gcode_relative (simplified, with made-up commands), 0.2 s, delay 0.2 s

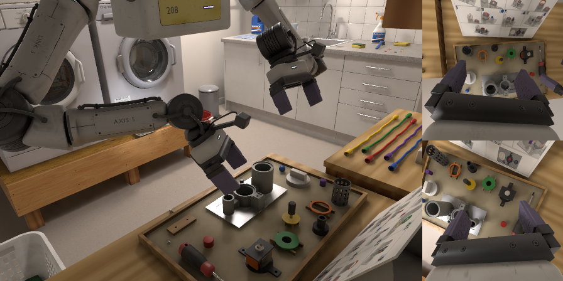R 385 -146 213, 50 35 -80, 57 -82 0, 94. L 386 89 313, 59 -11 -80, -17 -99 0, 94. Base. Camera 791 -552 570, -69 58 -43, 66 75 -4

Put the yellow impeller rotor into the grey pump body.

M100 (base) 0.1 -4.3 1.0
